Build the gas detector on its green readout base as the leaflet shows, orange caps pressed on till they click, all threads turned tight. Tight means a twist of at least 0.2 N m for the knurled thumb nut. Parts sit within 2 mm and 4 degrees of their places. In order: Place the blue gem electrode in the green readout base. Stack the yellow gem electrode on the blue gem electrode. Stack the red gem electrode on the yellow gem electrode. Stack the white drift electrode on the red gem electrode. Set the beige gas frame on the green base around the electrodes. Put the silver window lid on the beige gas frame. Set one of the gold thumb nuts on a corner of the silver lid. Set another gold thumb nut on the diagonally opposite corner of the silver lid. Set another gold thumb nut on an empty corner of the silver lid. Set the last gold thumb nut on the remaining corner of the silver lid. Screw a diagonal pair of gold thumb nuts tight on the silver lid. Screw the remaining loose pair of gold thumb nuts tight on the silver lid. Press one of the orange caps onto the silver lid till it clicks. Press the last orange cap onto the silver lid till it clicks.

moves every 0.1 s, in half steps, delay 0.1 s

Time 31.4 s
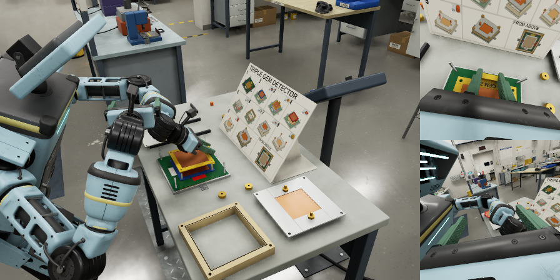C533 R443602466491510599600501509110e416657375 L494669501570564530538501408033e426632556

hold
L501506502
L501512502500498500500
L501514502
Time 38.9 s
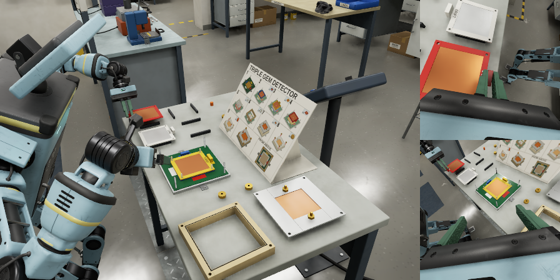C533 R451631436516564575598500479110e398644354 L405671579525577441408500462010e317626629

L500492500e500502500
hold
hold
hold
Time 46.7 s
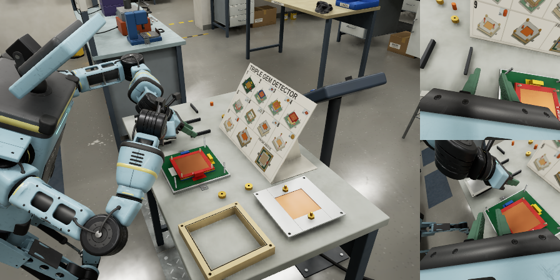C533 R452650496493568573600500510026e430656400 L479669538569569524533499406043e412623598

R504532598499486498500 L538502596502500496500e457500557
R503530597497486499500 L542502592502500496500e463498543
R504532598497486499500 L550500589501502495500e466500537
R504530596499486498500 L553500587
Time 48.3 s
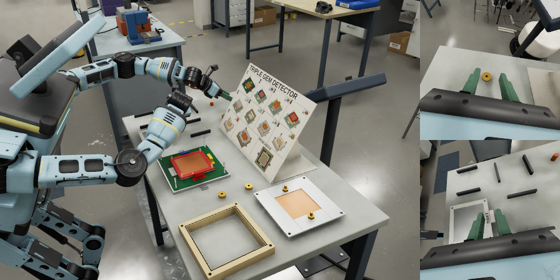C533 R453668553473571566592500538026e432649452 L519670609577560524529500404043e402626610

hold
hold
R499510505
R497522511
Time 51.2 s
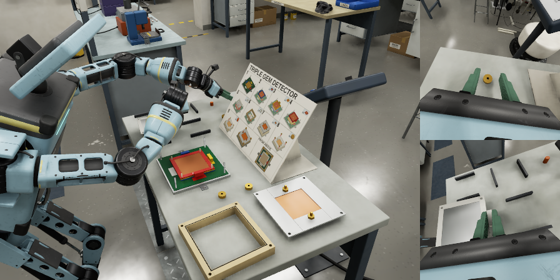C533 R453663554483571569597500524010e434649448 L519670609577560524529500404043e402626610

R508500474501536502500
R509500476501538502500
R508502474500538500500
R506500475500536500500
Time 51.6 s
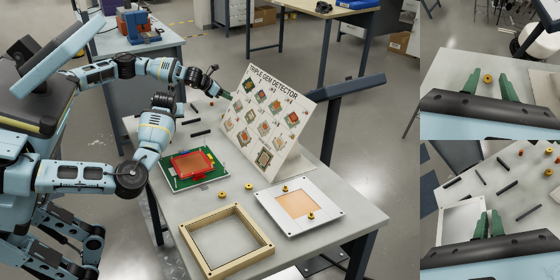C533 R455663549503570571600501495010e434653439 L519670609577560524529500404043e402626610

R506500475498536501500
R508500474498536501500
R508500471500538500500
R508502471500538500500
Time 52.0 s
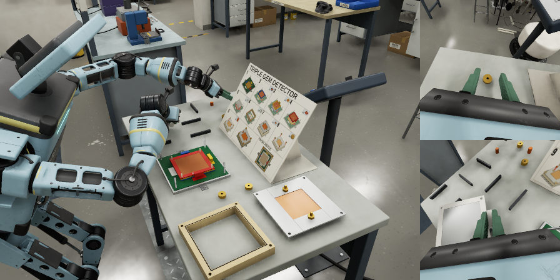C533 R456663544520570568596500471010e434654436 L519670609577560524529500404043e402626610

R506502471498538501500
R506500471498536501500
R507500473500536500500
R506500471500536500500
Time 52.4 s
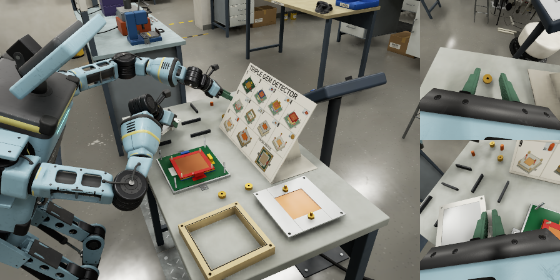C533 R458663536541570558582500442010e434656434 L519670609577560524529500404043e402626610

R506500471500536500500
R506500471500538500500
R503500470498538501500
R503500470498538501500e508478505
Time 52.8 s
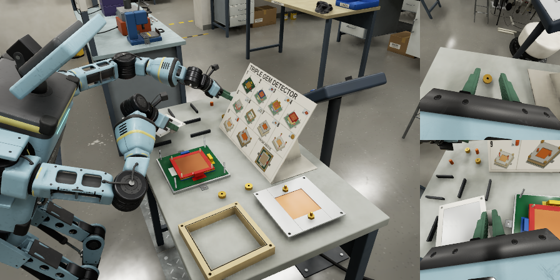C533 R459663530556570544562501421010e433657436 L519670609577560524530500404043e402626610

R505500469500536500500e515458498
R505500469500536500500e517452497
R502500468500538500500e515450505
R502498468500538500500e513450506
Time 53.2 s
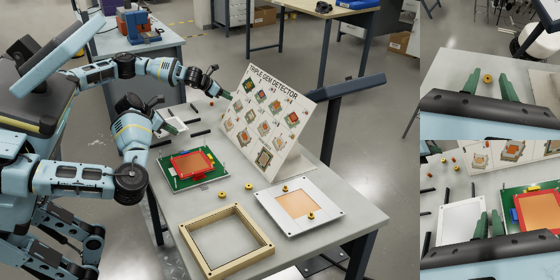C533 R460664523566570527537500407010e437647436 L519670609577560524529500404043e402626609

R502498468500536500500e510450508
R502500468501536502500e508450509
R502500468501536502500e506454510
R502500468498538501500e505450516
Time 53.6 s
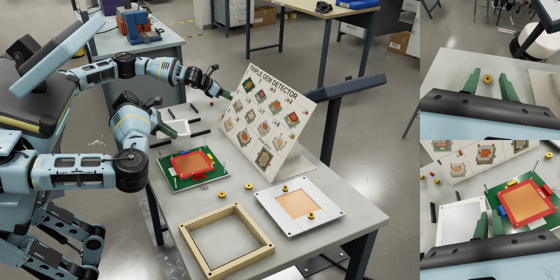C533 R461663517570570510513501401010e438639437 L519669609577559524530500404043e402626609

R502500468498538501500e502452515
R499498468500538500500e501456513
R497498469500538500500e499456514
R497500469500536500500e498458515
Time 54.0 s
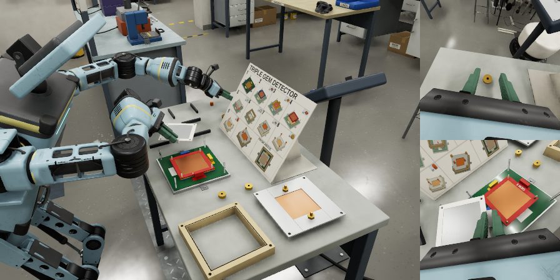C533 R461664509570570486481500402010e439626441 L519670609577560524529500404043e402626610

R499500468500536500500e497460514
R497502469501538502500e495460515
R497498469501538502500e494460513
R497498469500536500500e494460509
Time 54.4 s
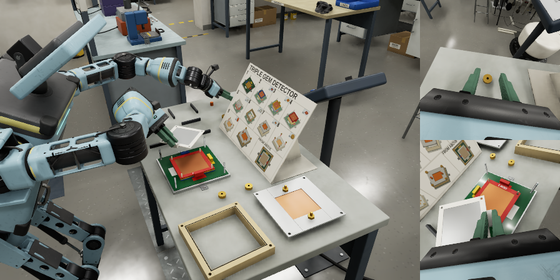C533 R461664501563571467453500411010e438617443 L519669609577559524530500404043e402626610

R496500470500536500500e493464511
R497500472500536500500e492462510
R497500472500536500500e491464512
R495500473500536500500e490466511 Le500498500
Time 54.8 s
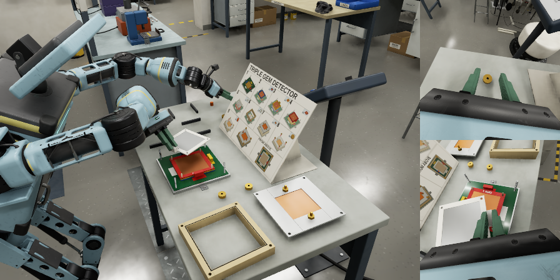C533 R460664494551570451431500428010e436609446 L519670609577560524529500404043e402626609

R495498473502538499500e488464512
R494502471500536500500e490470506
R495502473500534500500e490472506
R495510477501532502500e493484511
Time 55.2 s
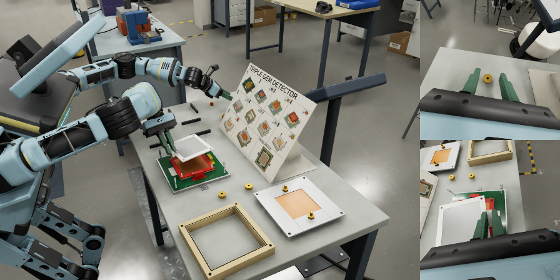C533 R459664488536570438413500450010e434602448 L519670609577559524530500404043e402626610

R496524486500520500500e496496512
R500532496500508500500e495498515
R499524498e496498509
R500506500502500499500
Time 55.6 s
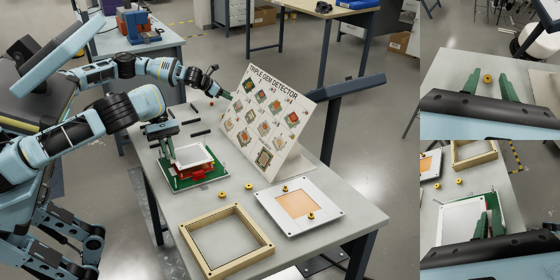C533 R459669485527570434408499462010e433601451 L519670609577560524530500404043e402626609

hold
hold
R502506499499500498500
R502512499e497498507
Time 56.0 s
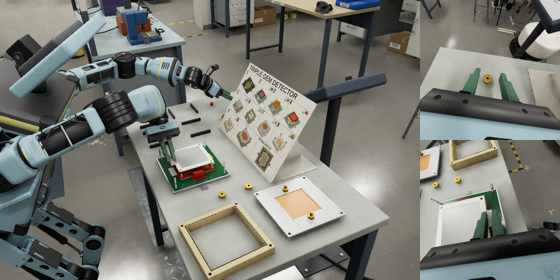C533 R459670485527571435408500462010e433601451 L519670609577560524530500404043e402626609

R502516499e494492509
R500516500e495494510
R500520500
R501522502
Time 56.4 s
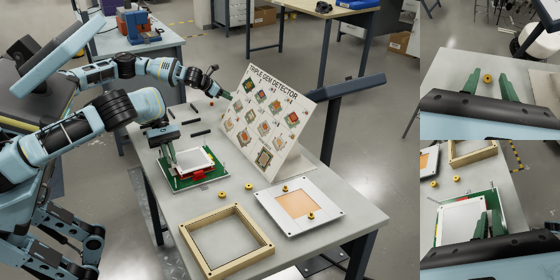C533 R459673485527570434408501462010e432601453 L519670609577559524530500404043e402626609

R500516500
hold
hold
R500500500500500500511
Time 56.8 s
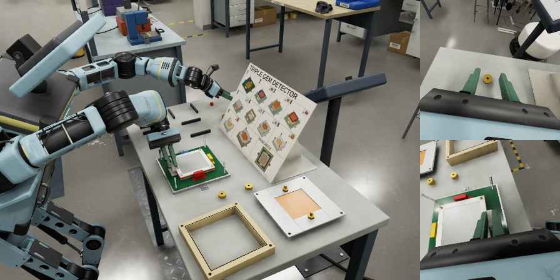C533 R459676485528570434408501462010e432602453 L519670609577560524530500404043e402626609

hold
hold
hold
R500498500
R500486500
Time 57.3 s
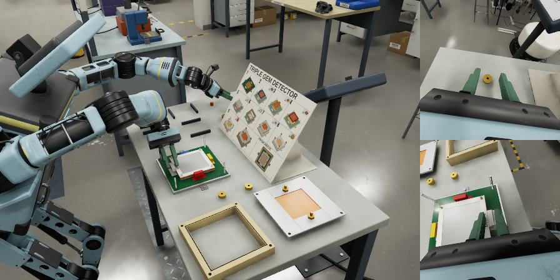C533 R459676485528570434408501462021e432602453 L519670609577560524529500404043e402626609

R500472500
R500466500
R500468500
R500480500
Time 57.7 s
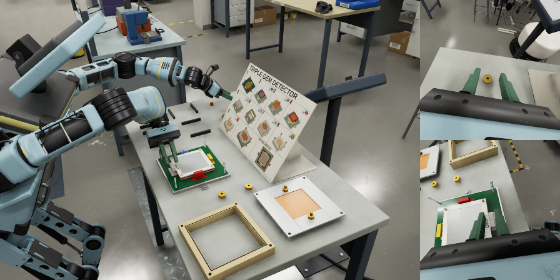C533 R459670485528570434408501462021e431599452 L519670609577559524529500404043e402626609

hold
hold
hold
R501484497500498500500
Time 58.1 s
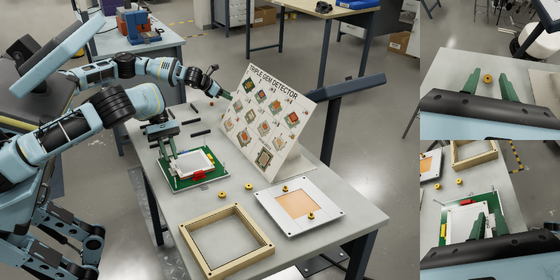C533 R459668485528570434408501462021e431598452 L519670609577560524529500404043e402626609

R505470492500494500513
R514476480500484500500
R522492468499474498500
R529498459499468498500
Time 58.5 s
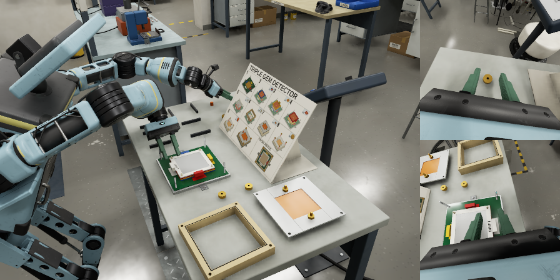C533 R462664481536570438413501451034e431593446 L519670609577559524529500404043e402626609

R532498457499466498500
R531500458499466498500
R530500456497464499500
R530500456497464499500
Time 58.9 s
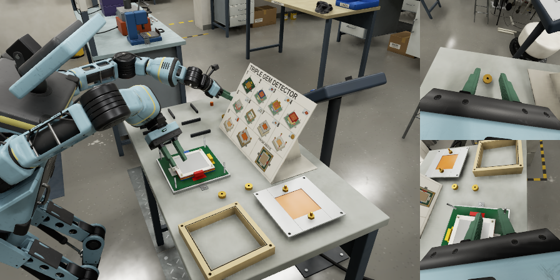C533 R469664471551569449429501430034e432589432 L519670609577560524529500404043e402626609

R529500459499464498500
R529498459499464498500e499504418
R528500457499464498500e498512412
R528502457499466498500e494518410
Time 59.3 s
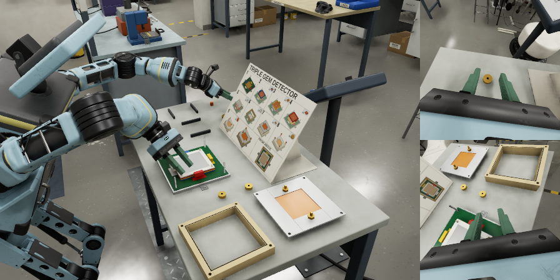C533 R475664462564568465451501413034e431589415 L519670609577560524529500404043e402626609

R529500459499466498500e489522406
R529500459499464498500e485530402
R527498460499464498500e478534403
R526500458499464498500
